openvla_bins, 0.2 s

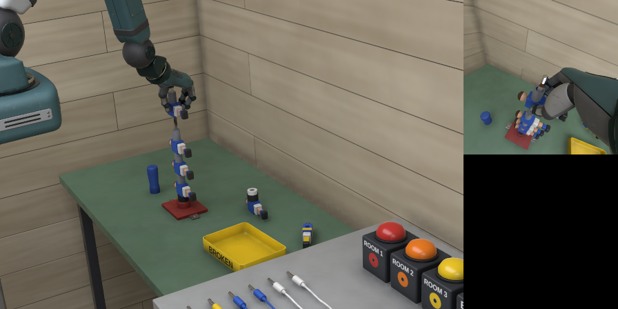R -147 -124 1992, -12 73 67, 88 -23 41, 17, tips 15 30 124, 21 61 125, 4 62 125. Base. Camera 1600, -8 -93 -37

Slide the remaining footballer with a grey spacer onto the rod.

130 147 135 128 128 128 5 128 128 128 128 128 128 128 128 128 128 128 128
